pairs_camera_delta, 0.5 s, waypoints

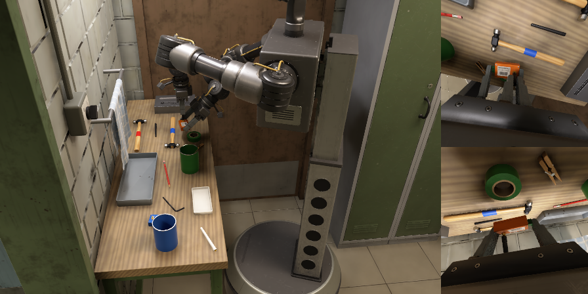R -153 -101 1726, -70 67 24, 25 55 -80, 69. L -163 -155 1715, 0 82 57, -15 -56 81, 7. Base. Camera 971, -1 -83 -56

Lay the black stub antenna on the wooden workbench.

R: position x=-1 y=+0 z=+0 rotation rx=-0.3 ry=+0.6 rz=+0.2 grip=-10 | L: position x=+1 y=-1 z=+0 rotation rx=-0.6 ry=-51.0 rz=-35.8 grip=-7 | base forward=+0 left=+0 turn_left=+0.1
